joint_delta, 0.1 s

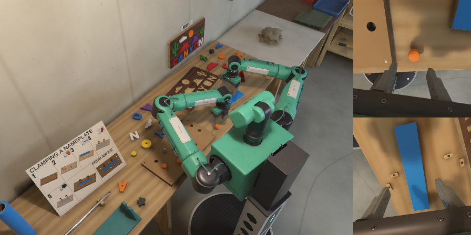R joints 92 68 -81 115 95 -98 -46, 506 -362 146, 0 2 -100, 100 5 0, 83. L joints 103 -6 -98 101 -79 79 -75, 390 -169 100, 1 0 -100, 0 -100 0, 54. Torso joints 579. Base. Camera -339 731 1397, 52 -41 -75, -62 -78 0

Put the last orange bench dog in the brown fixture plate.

R500500499501497498500504 L492489492490489490502500 B500500500
